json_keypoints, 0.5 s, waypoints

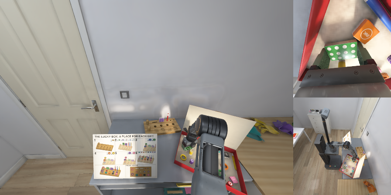R 510 -175 24, 0 0 -100, 29 -96 0, 74. Base. Camera 29 167 808, 85 1 -53, 1 -100 0
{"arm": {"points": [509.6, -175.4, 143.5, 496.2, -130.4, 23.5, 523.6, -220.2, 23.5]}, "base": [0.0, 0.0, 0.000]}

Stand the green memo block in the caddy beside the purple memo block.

{"arm": {"points": [509.1, -185.8, 143.2, 508.3, -141.7, 23.2, 510.5, -229.7, 23.1]}, "base": [0.1, 0.0, 0.000]}
